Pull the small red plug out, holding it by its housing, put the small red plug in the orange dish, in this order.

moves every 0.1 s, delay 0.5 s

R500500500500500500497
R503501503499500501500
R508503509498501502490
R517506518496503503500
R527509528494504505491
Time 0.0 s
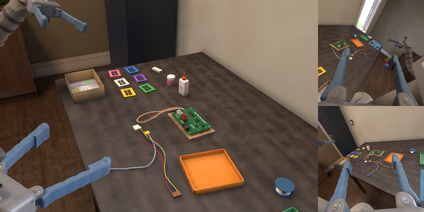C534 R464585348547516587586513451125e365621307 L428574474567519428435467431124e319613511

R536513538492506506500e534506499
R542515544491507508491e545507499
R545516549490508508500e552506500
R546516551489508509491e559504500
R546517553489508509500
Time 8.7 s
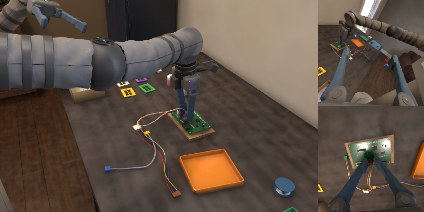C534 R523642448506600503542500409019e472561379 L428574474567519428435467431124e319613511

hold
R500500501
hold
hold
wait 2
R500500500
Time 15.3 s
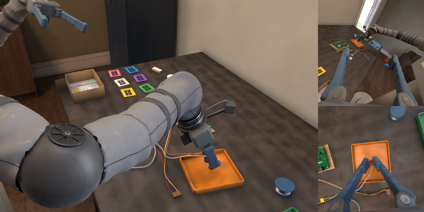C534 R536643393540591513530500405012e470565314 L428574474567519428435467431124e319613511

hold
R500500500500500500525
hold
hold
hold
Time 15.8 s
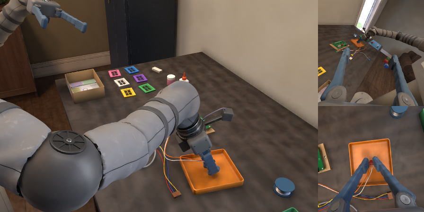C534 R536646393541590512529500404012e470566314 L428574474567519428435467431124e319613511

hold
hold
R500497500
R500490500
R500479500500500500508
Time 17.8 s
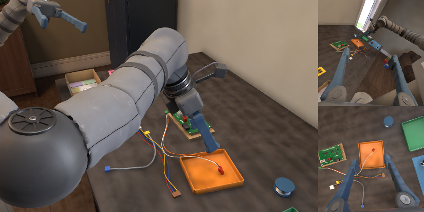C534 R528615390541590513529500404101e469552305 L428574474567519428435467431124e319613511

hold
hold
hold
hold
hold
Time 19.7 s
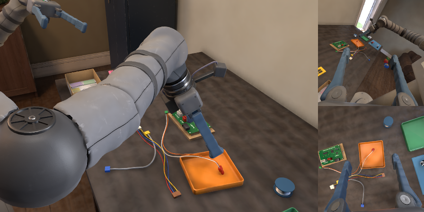C534 R528615390541590513529500404125e469552305 L428574474567519428435467431124e319613511

done
